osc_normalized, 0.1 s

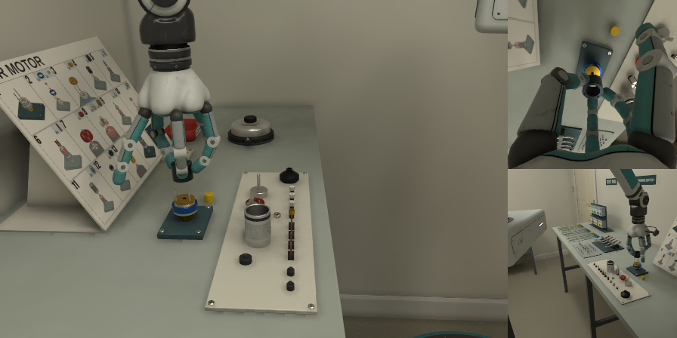R 547 379 958, 0 0 -100, -96 29 0, 29, tips 0 -21 146, 90 -29 145, 13 19 146, -13 18 146, -91 -30 145. Camera 161 889 1212, 42 -82 -39, -90 -44 -3

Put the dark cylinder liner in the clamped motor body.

[0.001, 0.001, -0.006, 0.000, 0.000, 0.000, 0.83, 0.000, 0.000, 0.000, 0.000, 0.000, 0.000, 0.000, 0.000, 0.000, 0.000, 0.000, 0.000, 0.000, 0.000, 0.000]
